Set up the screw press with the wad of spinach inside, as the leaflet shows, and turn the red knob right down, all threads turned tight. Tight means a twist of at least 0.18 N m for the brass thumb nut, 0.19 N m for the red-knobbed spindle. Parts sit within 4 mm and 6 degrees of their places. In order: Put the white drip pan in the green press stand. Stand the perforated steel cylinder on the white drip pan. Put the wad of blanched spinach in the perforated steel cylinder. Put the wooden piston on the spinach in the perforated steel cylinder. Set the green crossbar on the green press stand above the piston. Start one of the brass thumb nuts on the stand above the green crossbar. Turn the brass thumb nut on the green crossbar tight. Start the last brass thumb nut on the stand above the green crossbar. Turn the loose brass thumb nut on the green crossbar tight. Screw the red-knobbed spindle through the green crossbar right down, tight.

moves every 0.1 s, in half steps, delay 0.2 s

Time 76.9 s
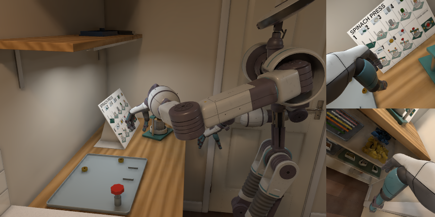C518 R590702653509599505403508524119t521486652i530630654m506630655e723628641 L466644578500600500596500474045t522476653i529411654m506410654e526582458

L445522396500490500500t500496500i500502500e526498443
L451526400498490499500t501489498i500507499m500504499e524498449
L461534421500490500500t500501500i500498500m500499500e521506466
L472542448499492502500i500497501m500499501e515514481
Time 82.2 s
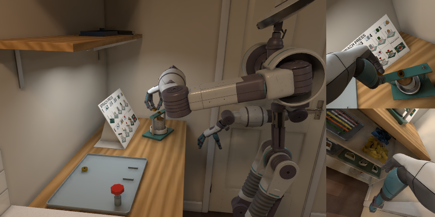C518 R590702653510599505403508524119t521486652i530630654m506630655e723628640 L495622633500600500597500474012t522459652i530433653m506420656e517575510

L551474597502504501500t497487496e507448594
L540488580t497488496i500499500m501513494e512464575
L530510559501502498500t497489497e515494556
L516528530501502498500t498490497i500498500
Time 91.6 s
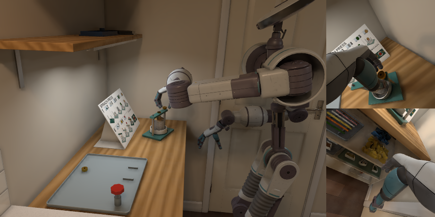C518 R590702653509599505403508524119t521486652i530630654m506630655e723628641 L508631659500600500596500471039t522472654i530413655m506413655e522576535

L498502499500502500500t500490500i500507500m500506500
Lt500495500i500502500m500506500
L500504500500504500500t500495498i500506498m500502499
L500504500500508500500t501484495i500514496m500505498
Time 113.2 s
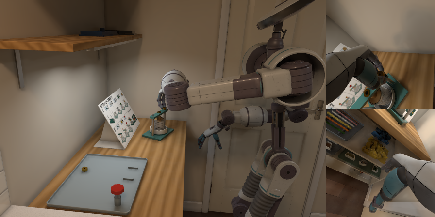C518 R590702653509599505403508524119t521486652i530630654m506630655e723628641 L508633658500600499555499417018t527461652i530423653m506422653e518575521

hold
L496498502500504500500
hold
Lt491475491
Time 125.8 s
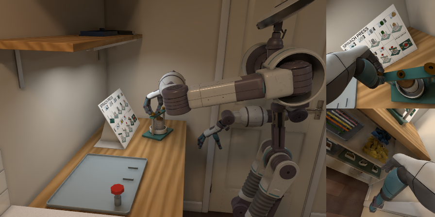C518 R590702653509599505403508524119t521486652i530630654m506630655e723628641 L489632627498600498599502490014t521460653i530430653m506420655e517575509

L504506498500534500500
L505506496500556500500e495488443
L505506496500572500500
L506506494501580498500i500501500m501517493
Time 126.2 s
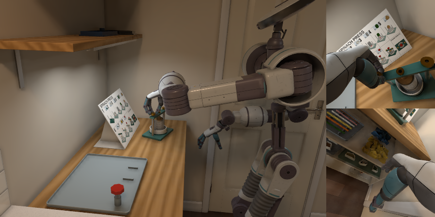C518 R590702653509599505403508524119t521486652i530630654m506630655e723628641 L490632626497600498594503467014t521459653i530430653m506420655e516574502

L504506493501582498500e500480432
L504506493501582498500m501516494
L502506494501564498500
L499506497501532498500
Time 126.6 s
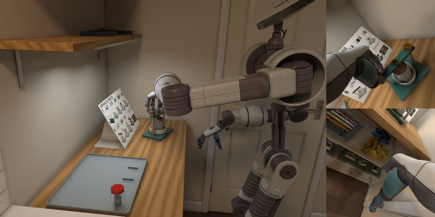C518 R590702653509599505403508524119t521486652i530630654m506630655e723628641 L491632625496600499560502420014t521459653i530430653m506420655e515569489

Lt497485495m501514494
hold
L499506502501500498500
L500502500i499500500m501516493
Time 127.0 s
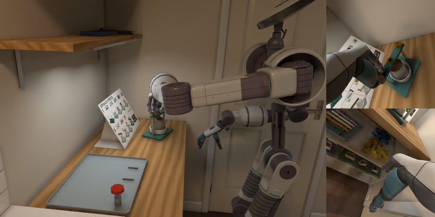C518 R590702653509599505403508524119t521486652i530630654m506630655e723628641 L491632625496600500549502413014t521459653i530430653m506420655e515568487

L500496500
L500492500
hold
hold
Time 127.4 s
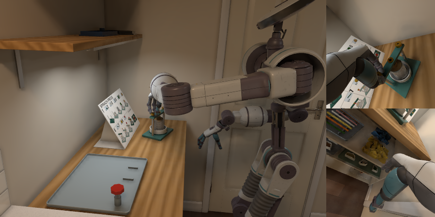C518 R590702653509599505403508524119t521486652i530630654m506630655e723628641 L491632625497600500549502413014t521459653i529429653m506420655e515568487

hold
Lt497488497m501513495
L499494502t499496499m500504499
L499496502502500501500t500500499i500499500m500500499
L497496501504500501500t500500499m500499500
L496500499508500503500i500499500
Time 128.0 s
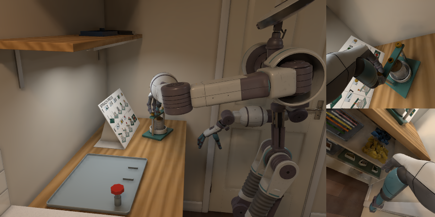C518 R590702653509599505403508524119t521486652i530630654m506630655e723628641 L491631625497600501549502413016t521461653i529429653m505420655e515568487

L492502497509500504500t500499500i500498500m500498500
L491502499512500503500t499501500i500496500m500497500
L486502500514502504500t499505500i500489501m500494500
L471504500t498508500i500486501m500492500e502508489
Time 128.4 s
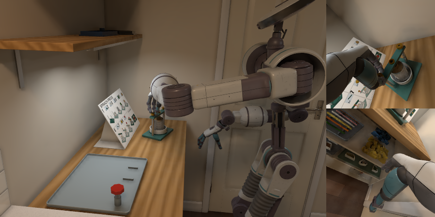C518 R590702653509599505403508524119t521486652i530630654m506630655e723628641 L490630625495600507549508413021t523464653i529427653m506418655e516570484

L456504502504500501500t497507499m500495499e499496502
L456504512
L466504523t497498499
L479502532t499495499m500501500
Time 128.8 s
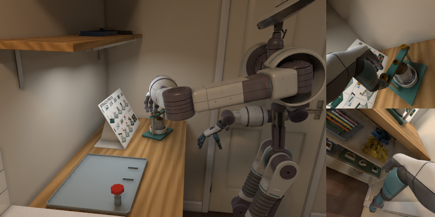C518 R590702653509599505403508524119t521486652i530630654m506630655e723628641 L484630626494599512548514413046t522478653i529413654m505411654e516571483

L490500537t501494499i500499500
L505500539t503493500
L520500538t505493500
L534502525
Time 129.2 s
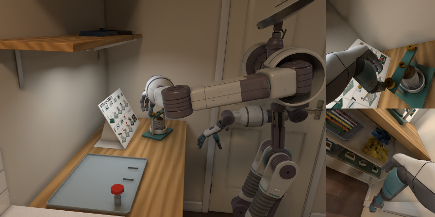C518 R590702653510599505403508524119t521486652i530630654m506630655e723628641 L480631632494599512548514413044t517476652i529412654m505412654e516571490

L542504509t507499501e499502502
L541504489
L533502476t504504501
L519502467t502506501
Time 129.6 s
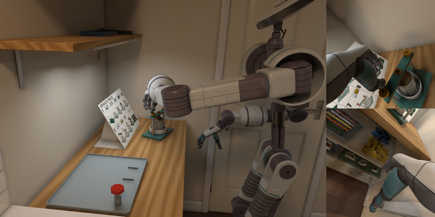C518 R590702653510599505403508524119t521486652i530630654m506630655e723628641 L486631636493599512548514413035t522467652i529412654m505412654e516572491

L507500464t500505501
L494502462t497506501
L482502466t496504501
L470502480t495502500
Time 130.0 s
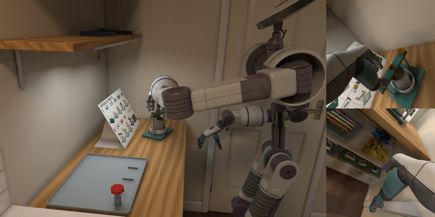C518 R590702653509599505403508524119t521486652i530630654m506630655e723628641 L490631629493599513548514413040t526472653i529412654m505412654e517573484

L463502494t495500500
L464500510t496498499
L468500522t497495499
L479500532t498494499e494490534
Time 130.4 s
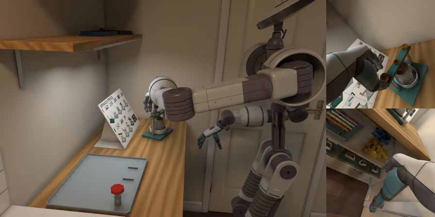C518 R590702653509599505403508524119t521486652i530630654m506630655e723628641 L484631626494599512548514413046t522478654i529412654m505412654e516572483

L489500538t501493499
L505500539t503493499
L520502538t504496500
L535502523
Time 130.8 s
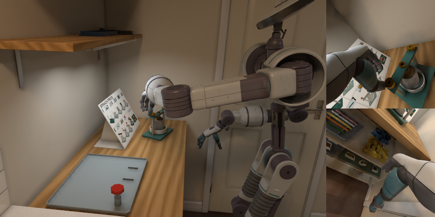C518 R590702653509599505403508524119t521486652i530630654m506630655e723628641 L480631632494599512548514413041t517473653i529412654m505412654e515571490

L542500509t506501501
L538502490
L531502475t504505501
L519502467t501506501
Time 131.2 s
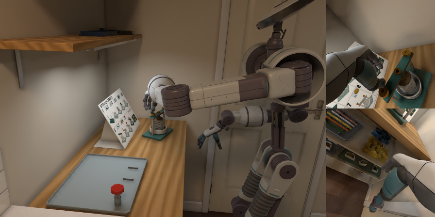C518 R590702653509599505403508524119t521486652i530630654m506630655e723628641 L486630636493599512548514413035t521467652i529412654m505412654e516572491

L507500464t499507501e503494466
L494502462t497507501e502490468
L485502466t496506500
L486504478t494504500
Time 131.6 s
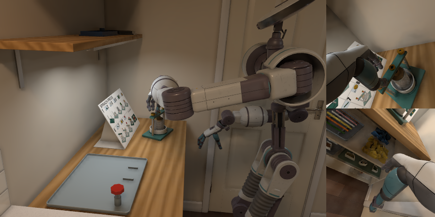C518 R590702653509599505403508524119t521486652i530630654m506630655e723628641 L490630630493599513548514413039t526471653i529412654m505412654e517572484

Lt495501500
Lt498498500
Lt500497500
hold
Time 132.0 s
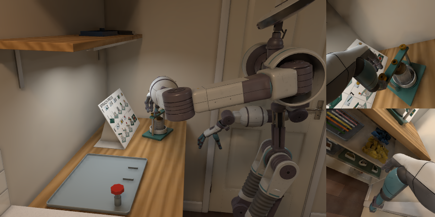C518 R590702653509599505403508524119t521486652i530630654m506630655e723628641 L488631626493599513548514413044t521476654i529412654m505412654e517572482

Lt501497499
L491498499t501496499
L476500501
L467500507
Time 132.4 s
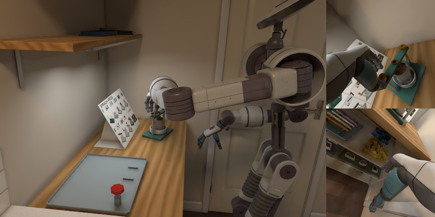C518 R590702653509599505403508524119t521486652i530630654m506630655e723628641 L488631626493599512548514413042t521474653i529412654m505412654e517572482

L466500515t499494499
L472500527
L483500537t501492499
L497500541t503492500
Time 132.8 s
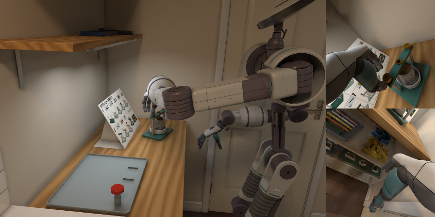C518 R590702653509599505403508524119t521486652i530630654m506630655e723628641 L481631627494599512548514413044t520476653i529412654m505412654e516571485

L514498541t504494500e497496537
L529500532e498498525
L538500516t503500500
L538502497t501503500
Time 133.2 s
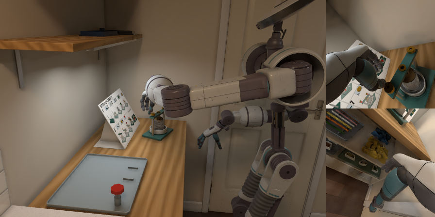C518 R590702653509599505403508524119t521486652i530630654m506630655e723628641 L481631635494599512548514413035t521467653i529412654m505412654e515570492

L529498481t499505501
L522498471t499506501
L513502466t498506501
L499504461t497507501
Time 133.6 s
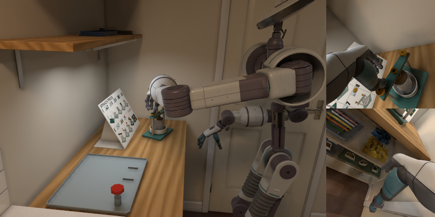C518 R590702653509599505403508524119t521486652i530630654m506630655e723628641 L489630634493599513548514413035t523467653i529412654m505412654e516572489

L487502462t496507501
L474502471t495505500
L464500486t495502499e497486493
L461502501t497499499
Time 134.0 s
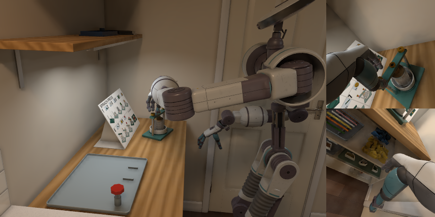C518 R590702653509599505403508524119t521486652i530630654m506630655e723628641 L489631627493599513548514414043t523475654i529412654m505412654e517572482

L467500517t498498500
L475500527t499497500
L485498533t501496500
L497500537t503495500
